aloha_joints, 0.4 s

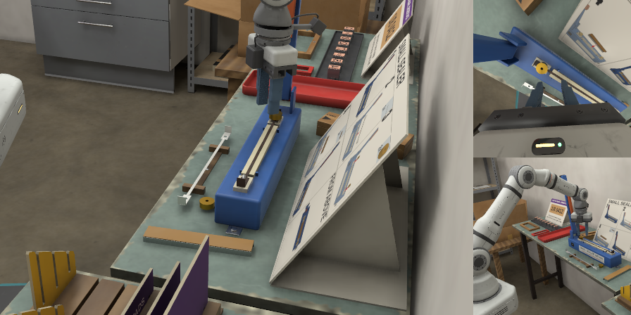R joints 9 41 78 0 61 -29, 682 -103 115, -1 0 -100, 33 -94 -1, 36. Torso joints 443. Base. Camera 506 -1198 592, 10 88 -47, 100 -9 4
[0.165, 0.721, 1.366, 0.003, 1.066, -0.500, 0.33, 0.443, 0.000, 0.000, 0.000]

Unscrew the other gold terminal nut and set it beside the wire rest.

[0.122, 0.750, 1.313, 0.007, 1.082, -0.561, 0.33, 0.443, 0.000, 0.000, 0.000]
